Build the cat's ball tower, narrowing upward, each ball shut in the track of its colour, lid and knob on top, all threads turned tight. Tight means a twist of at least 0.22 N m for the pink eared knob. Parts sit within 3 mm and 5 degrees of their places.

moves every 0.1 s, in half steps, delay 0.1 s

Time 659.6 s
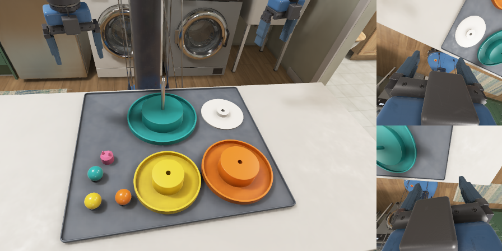C547 R436591391500600500411500455094e431555467 L575583427500600500411500455094e546543499

hold
B501500499
B505499497
R500500500 L500500500 B509498493
B514496490
B518495487
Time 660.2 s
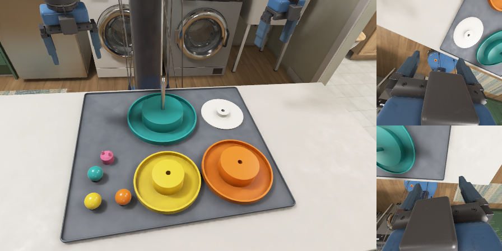C547 R434590389500600500410500457094e430555464 L574583422500600500410500457094e546543494

B522494484
B524494481
B527493479
B529492478
B531492477
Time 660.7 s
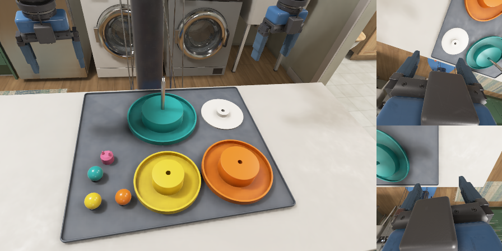C547 R426591377500600500407500464094e427555453 L567583400500600500407500464094e545543474

B532492475
B532491475
B532491476
B532492476
B530492477
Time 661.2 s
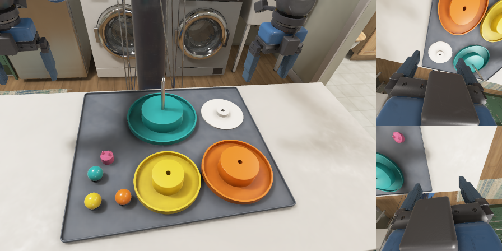C547 R413591363500600500404500473094e422555439 L556583372500600500404500473094e541543448

B528493479
B525493481
B522494483
B518495486
B515497489
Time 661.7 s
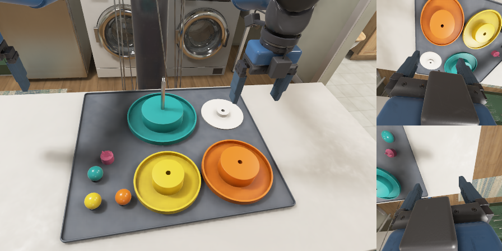C547 R403591353500600500402500480094e417555429 L546583353500600500402500480094e536543430

B511498492
B506499495
hold
hold
hold
